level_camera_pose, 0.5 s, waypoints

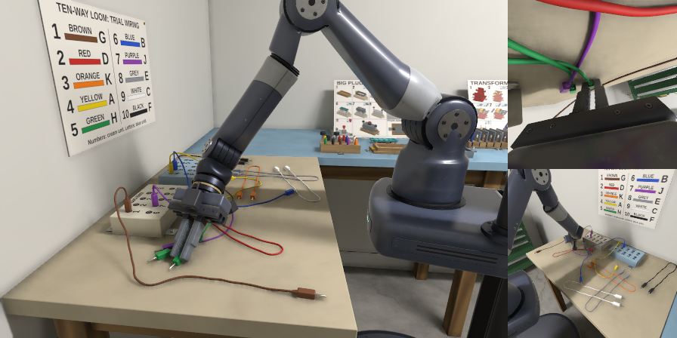R -136 334 508, -29 65 -70, 92 -1 -39, 11. Base. Camera 349, 0 32 95, 100 1 0
R466583377471565430592499461011 B500500500

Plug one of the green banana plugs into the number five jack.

R461558389471580447595529491000
